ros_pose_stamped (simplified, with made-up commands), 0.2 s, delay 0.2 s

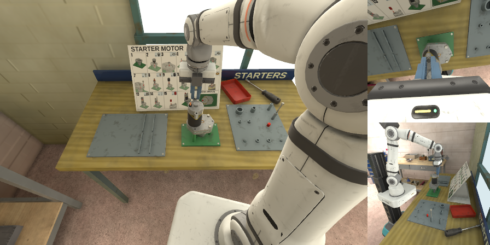R 436 227 200, 0 0 -100, 16 -99 0, 9. Camera -3 167 605, 60 14 -79, 23 -97 0
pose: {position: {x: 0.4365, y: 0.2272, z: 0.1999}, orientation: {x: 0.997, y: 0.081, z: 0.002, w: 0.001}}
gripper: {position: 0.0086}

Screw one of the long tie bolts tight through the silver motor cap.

pose: {position: {x: 0.4357, y: 0.2271, z: 0.1998}, orientation: {x: 0.952, y: -0.305, z: -0.001, w: 0.003}}
gripper: {position: 0.0000}
